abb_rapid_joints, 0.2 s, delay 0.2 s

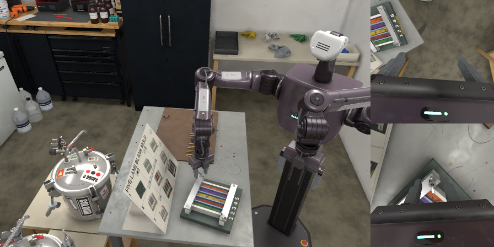R joints 95 56 -110 97 -74 1 61, 481 -300 85, 0 0 -100, -94 35 0, 43. L joints 146 14 -131 84 -77 55 146, 511 123 404, 0 0 -100, 0 100 0, 110. Torso joints 939. Base. Camera 1259 276 1162, -59 -51 -62, -65 76 -1
T_ROB_R: MoveAbsJ [94.9,55.8,-109.6,97.1,-74.2,0.8,61.2], vmax, fine, tool0;
T_ROB_R: g_MoveTo 43.4;
T_ROB_L: MoveAbsJ [146.2,14.1,-130.9,84.1,-77.0,55.2,146.0], vmax, fine, tool0;
T_ROB_L: g_MoveTo 110.0;
Set_torso [938.8];
Set_base [0.0,0.0,0.0];

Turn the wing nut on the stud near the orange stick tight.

T_ROB_R: MoveAbsJ [97.1,62.7,-112.8,105.7,-73.2,-1.7,53.2], vmax, fine, tool0;
T_ROB_L: MoveAbsJ [145.9,14.5,-130.8,84.5,-76.7,54.8,146.3], vmax, fine, tool0;
Set_torso [941.3];
Set_base [-0.1,0.0,0.0];
